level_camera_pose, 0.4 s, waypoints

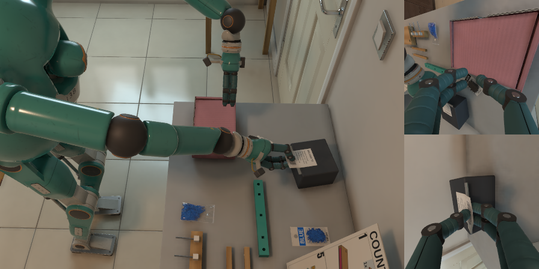R 248 993 650, 87 49 7, -49 87 -5, 0, tips 0 -10 145, 12 5 147, -12 5 146. L 78 935 830, -3 82 -57, 3 57 82, 13, tips 0 16 146, 12 -14 147, -12 -15 147. Base. Camera 1073, 0 80 60, 100 0 0
R562748412587549507451587495000t500500500i500500500m500500500 L520734457497582443503557582013t500500500i500500500m500500500 B500500500

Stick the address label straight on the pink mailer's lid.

R558744412586550507450587495000t500508497i500494498m500495498 L520734457497582443503557582014t500501500
